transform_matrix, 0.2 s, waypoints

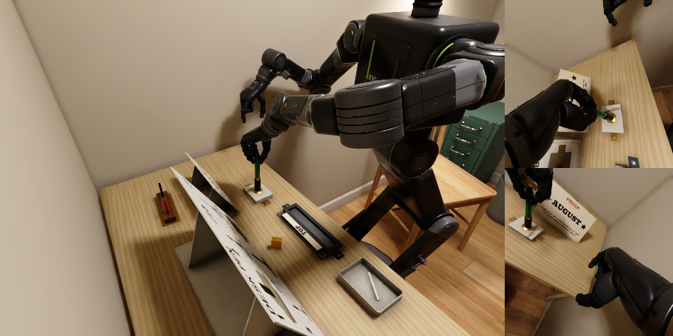R 370 -306 172, 0 0 -100, 95 30 0, 42, tips 15 8 124, 15 85 126, 6 44 74, -10 40 66, -22 39 60. L 417 -52 145, 0 1 -100, -67 74 1, 5, tips 16 -36 124, 24 -56 125, 6 -58 125, -10 -41 57, -21 -41 52. Base. Camera 596 679 633, -18 -80 -57, -97 23 -3
right matrix: -0.304 0.953 0.001 0.370 0.953 0.304 -0.003 -0.306 -0.003 0.000 -1.000 0.172; gripper: 0.042; thumb: 0.015 0.008 0.124; index: 0.015 0.085 0.126; middle: 0.006 0.044 0.074; ring: -0.010 0.040 0.066; little: -0.022 0.039 0.060
left matrix: -0.739 -0.674 0.002 0.417 -0.674 0.739 0.010 -0.052 -0.008 0.006 -1.000 0.145; gripper: 0.005; thumb: 0.016 -0.036 0.124; index: 0.024 -0.056 0.125; middle: 0.006 -0.058 0.125; ring: -0.010 -0.041 0.057; little: -0.021 -0.041 0.052
base: 0.000 0.000 0.000

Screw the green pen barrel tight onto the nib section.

right matrix: -0.304 0.953 -0.005 0.370 0.953 0.304 -0.001 -0.307 0.001 -0.005 -1.000 0.172; index: 0.015 0.086 0.125; middle: 0.006 0.043 0.074; little: -0.021 0.039 0.059
left matrix: -0.968 -0.249 -0.002 0.418 -0.249 0.968 0.001 -0.052 0.002 0.001 -1.000 0.145; gripper: 0.000; thumb: 0.017 -0.054 0.118; index: 0.022 -0.047 0.122; middle: 0.006 -0.048 0.121; ring: -0.010 -0.044 0.055; little: -0.021 -0.042 0.051
base: 0.000 0.000 -0.001
